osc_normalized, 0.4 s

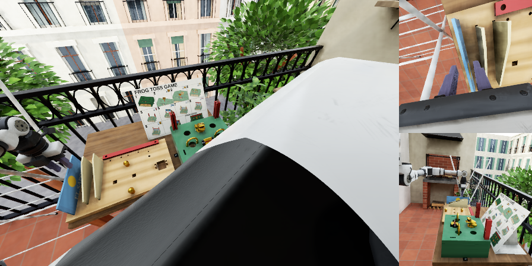R 818 161 138, -1 0 -100, -37 -93 0, 31. Base. Camera 227 -55 637, 49 -47 -73, -69 -72 0

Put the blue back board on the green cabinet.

[0.001, -0.003, -0.262, 0.000, 0.000, 0.000, 0.44, 0.000, 0.000, 0.000]
